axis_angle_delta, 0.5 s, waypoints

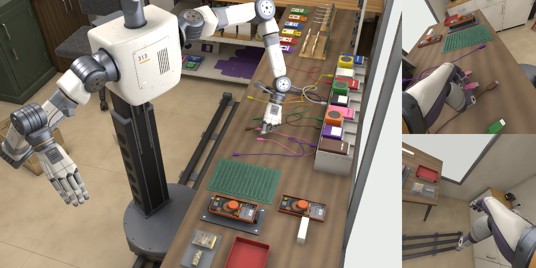R 360 -479 372, 0 0 -100, 100 0 0, 96, tips 15 -12 123, 21 106 124, 4 106 125, -13 107 122, -28 104 102. L 317 372 9, -26 -23 -94, -66 75 0, 5, tips 18 -33 106, 18 -60 108, 6 -45 64, -10 -43 57, -22 -42 51. Base. Camera 1218 -695 1237, -58 47 -66, 67 74 -6

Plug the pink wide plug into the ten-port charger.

right position: 0.0 0.1 0.1
left position: 1.4 0.8 4.5; rotation: 0.00 0.00 1.00 26.0; gripper: 0.0; thumb: 0.0 -0.3 -0.1; index: 0.1 0.4 -0.2; middle: 0.0 0.0 0.0; ring: 0.0 0.0 0.1; little: 0.1 0.0 0.0
base: 0.0 0.1 0.0
